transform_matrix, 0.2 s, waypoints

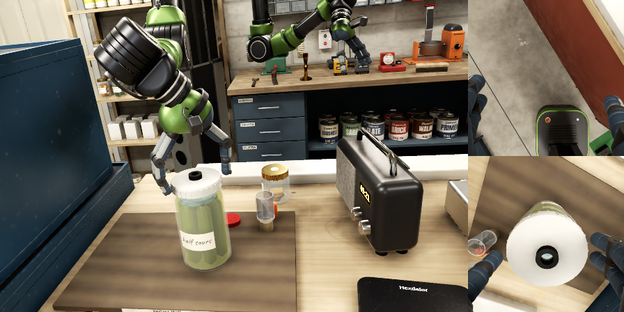R 502 -614 1088, 1 0 -100, -46 -89 0, 97, tips 0 -57 145, 12 56 146, -12 56 146. L 461 180 1133, 39 -3 -92, -9 -100 0, 126, tips 0 75 145, 12 -74 147, -12 -74 147. Base. Camera 948 -1011 1367, -61 69 -39, 77 63 -10
right matrix: 0.885 -0.465 0.006 0.502 -0.465 -0.885 0.001 -0.614 0.005 -0.004 -1.000 1.088; gripper: 0.097; thumb: 0.000 -0.057 0.145; index: 0.012 0.056 0.146; middle: -0.012 0.056 0.146
left matrix: 0.917 -0.087 0.390 0.461 -0.081 -0.996 -0.034 0.180 0.391 -0.001 -0.920 1.133; gripper: 0.126; thumb: 0.000 0.075 0.145; index: 0.012 -0.074 0.147; middle: -0.012 -0.074 0.147
base: 0.000 0.000 0.000

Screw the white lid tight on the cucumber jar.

right matrix: 0.886 -0.463 0.005 0.501 -0.463 -0.886 0.002 -0.614 0.004 -0.004 -1.000 1.088; gripper: 0.094; thumb: 0.000 -0.054 0.145; index: 0.012 0.054 0.146; middle: -0.012 0.054 0.146
left matrix: 0.917 -0.088 0.390 0.461 -0.081 -0.996 -0.034 0.180 0.391 0.000 -0.920 1.132
